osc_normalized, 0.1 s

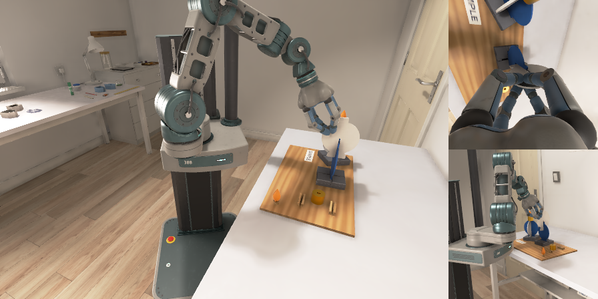R 198 442 202, 27 44 -86, 91 18 38, 4, tips 0 -12 157, 12 0 156, 0 11 157, -12 0 157. Base. Camera 846 27 503, -88 10 -47, 12 99 -1

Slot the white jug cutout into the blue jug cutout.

[0.002, 0.001, -0.004, 0.000, 0.000, 0.000, 1.00, 0.000, 0.000, 0.000, 0.000, 0.000, 0.000, 0.000, 0.000, 0.000, 0.000, 0.000, 0.000, 0.000, 0.000, 0.000]
